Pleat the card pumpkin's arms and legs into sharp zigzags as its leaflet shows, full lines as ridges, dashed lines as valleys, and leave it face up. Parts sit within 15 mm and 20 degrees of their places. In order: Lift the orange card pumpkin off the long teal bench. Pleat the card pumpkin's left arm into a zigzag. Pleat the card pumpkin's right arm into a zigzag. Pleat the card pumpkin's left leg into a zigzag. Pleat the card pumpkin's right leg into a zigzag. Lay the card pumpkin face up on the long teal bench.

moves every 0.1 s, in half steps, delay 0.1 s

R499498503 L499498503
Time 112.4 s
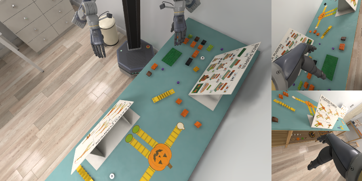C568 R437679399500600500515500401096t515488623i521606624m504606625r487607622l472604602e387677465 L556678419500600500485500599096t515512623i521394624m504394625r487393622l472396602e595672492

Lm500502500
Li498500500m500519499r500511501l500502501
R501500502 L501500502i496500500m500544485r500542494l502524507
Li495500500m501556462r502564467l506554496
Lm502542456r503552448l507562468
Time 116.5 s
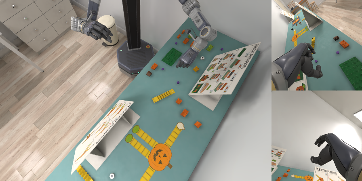C568 R462626372580535452520408466048t515515624i524578625m506578625r490540566l478539560e404686460 L567697378492599509566499575030t516485607i516422607m506457574r490460566l479461560e585659467

R518460482477486481500
R514470486481490486500
R508484494491496493500
R502494499497498497500
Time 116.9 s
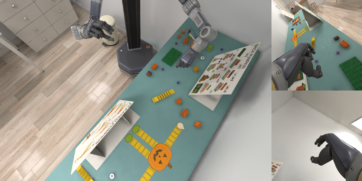C568 R466618368588518455511402482048t515515624i524578625m506578625r490540566l478539560e412684453 L567697378492599509566498575030t516485607i516422607m506457574r490460566l479461560e585659467

R499496503
hold
hold
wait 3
R498498505 L500496504
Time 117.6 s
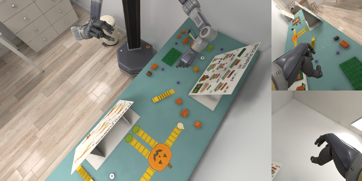C568 R466618368588517456510402482048t515515624i524578625m506578625r490540566l478539560e412683453 L567697378492599509566499575030t516485607i516422607m506457574r490460566l479461560e585659467

hold
hold
hold
B502499500
B506495501
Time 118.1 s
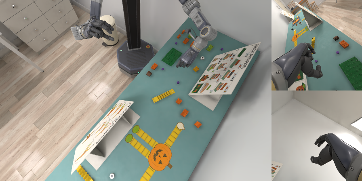C568 R466618368588517456510402482048t515515624i524578625m506578625r490540566l478539560e412683453 L567696379492599509566499575030t516485607i516422607m506457574r490460566l479461560e585659467

B512490501
B518486501
B524481502
B530477503
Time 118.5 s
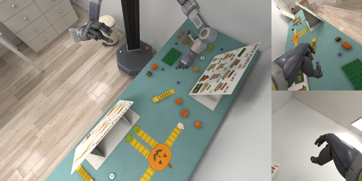C568 R464618363588517456511402482048t515515624i524578625m506578625r490540566l478539560e410683447 L565696374492599509566499575030t516485607i516422607m506457574r490460566l479461560e582659462

B535473503
B539470503
B543466504
L496498502 B547463504
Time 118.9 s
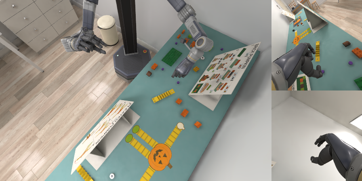C568 R456618347589517457511402482048t515515624i524578625m506578625r490540566l478539560e401683430 L557696358492599509566499576030t516485607i516422607m506457574r490460566l479461560e574659446

B550461504
B552460505
R499500503 B554458505
B556457505
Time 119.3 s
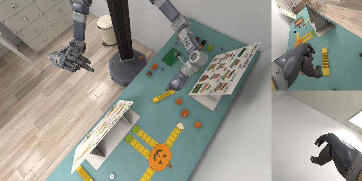C568 R444618322589517458511402482048t515515624i524578625m506578625r490540566l478539560e389683405 L546696335492599509564498576030t516485607i516422607m506457574r490460566l479461560e562659424

B556456505
B556456505
B555457504
B553459504
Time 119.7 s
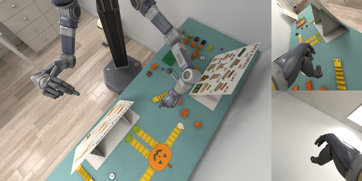C568 R433618294590517460511402483048t515515624i524578625m506578625r490540566l478539560e376683377 L533696309491599509563498577030t516485607i516422607m506457574r490460566l479461560e548659398

B550461505
B548463505
B545465504
B541468503
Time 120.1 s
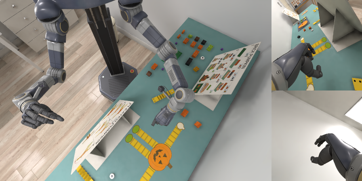C568 R423618272590517461511402483048t515515624i524578625m506578625r490540566l478539560e364683351 L524696287491599509562498578030t516485607i516422607m506457574r490460566l479461560e536659374

B536472503
B531475503
B526479502
B521484502
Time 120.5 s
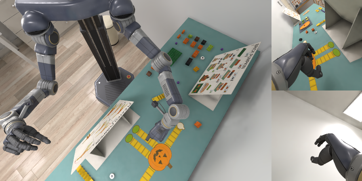C568 R414618250591517462511402483048t515515624i524578625m506578625r490540566l478539560e356683332 L514696267491599509562498579030t516485607i516422607m506457574r490460566l479461560e528659357

B515489501
B508494501
B503498500
hold
